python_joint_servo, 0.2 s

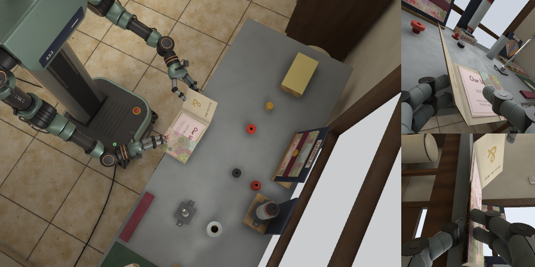R joints -2 -1 58 113 -53 -131, 492 -59 762, 68 73 -7, 5 5 100, 1, tips 0 -7 145, 12 10 147, -12 12 144. L joints -16 7 90 100 -34 20, 500 149 834, 80 -56 -19, -41 -75 51, 36, tips 0 26 145, 12 -28 147, -12 -26 147. Torso joints 754. Base. Camera 814 -322 2189, -13 25 -96, 87 49 1
right.servo_j([-0.033, -0.013, 1.007, 1.974, -0.922, -2.283])
right.gripper.move(0.001)
right.move_thumb(0.000, -0.007, 0.145)
right.move_index(0.012, 0.010, 0.147)
right.move_middle(-0.012, 0.012, 0.144)
left.servo_j([-0.271, 0.124, 1.579, 1.747, -0.599, 0.355])
left.gripper.move(0.036)
left.move_thumb(0.000, 0.026, 0.145)
left.move_index(0.012, -0.028, 0.147)
left.move_middle(-0.012, -0.026, 0.147)
torso.move(0.754)
base.move(0.000, 0.000, 0.000)

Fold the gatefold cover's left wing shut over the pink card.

right.servo_j([-0.034, -0.013, 1.010, 1.970, -0.920, -2.282])
right.gripper.move(0.000)
right.move_thumb(0.000, 0.010, 0.136)
right.move_index(0.012, -0.011, 0.137)
right.move_middle(-0.012, 0.005, 0.141)
left.servo_j([-0.268, 0.063, 1.608, 1.653, -0.626, 0.168])
left.gripper.move(0.030)
left.move_thumb(0.000, 0.021, 0.145)
left.move_middle(-0.012, -0.021, 0.147)
